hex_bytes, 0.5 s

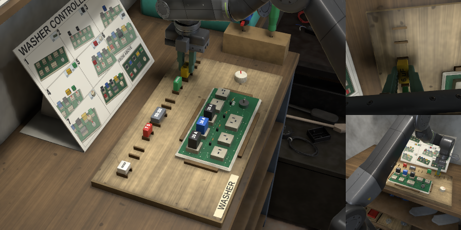R 40 855 1189, 0 100 0, 93 0 -38, 19. Base. Camera 918, 0 66 75, 100 0 0

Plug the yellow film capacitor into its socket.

5DAA7F5B1800800800FFF800800800
